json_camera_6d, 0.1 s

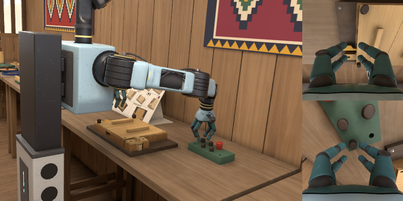R 235 164 1436, -9 95 31, -97 -1 -25, 29, tips 19 -23 132, 19 22 131, -19 23 131, -19 -22 131. L -178 18 1615, -6 97 22, 59 21 -78, 25, tips 18 20 131, 19 -21 131, -19 -21 131, -19 21 131. Base. Camera 1313, 6 -97 -22
{"right": {"position": [0.235, 0.164, 1.436], "rotation": [0.235, 0.321, -0.917, -0.968, -0.007, -0.251], "gripper": 0.029, "thumb": [0.019, -0.023, 0.132], "index": [0.019, 0.022, 0.131], "middle": [-0.019, 0.023, 0.131], "ring": [-0.019, -0.022, 0.131]}, "left": {"position": [-0.178, 0.018, 1.615], "rotation": [0.804, -0.078, 0.589, 0.591, 0.212, -0.778], "gripper": 0.025, "thumb": [0.018, 0.020, 0.131], "index": [0.019, -0.021, 0.131], "middle": [-0.019, -0.021, 0.131], "ring": [-0.019, 0.021, 0.131]}, "base": [0.000, 0.000, 0.000]}

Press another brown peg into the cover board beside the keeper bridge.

{"right": {"position": [0.235, 0.165, 1.437], "rotation": [0.235, 0.322, -0.917, -0.968, -0.007, -0.251], "gripper": 0.010, "thumb": [0.019, -0.015, 0.130], "index": [0.019, 0.014, 0.129], "middle": [-0.019, 0.013, 0.129], "ring": [-0.019, -0.013, 0.129]}, "left": {"position": [-0.178, 0.018, 1.615], "rotation": [0.804, -0.078, 0.589, 0.591, 0.212, -0.778], "gripper": 0.025, "thumb": [0.018, 0.021, 0.131], "index": [0.019, -0.020, 0.131], "middle": [-0.019, -0.020, 0.131], "ring": [-0.019, 0.021, 0.131]}, "base": [0.000, 0.000, 0.000]}
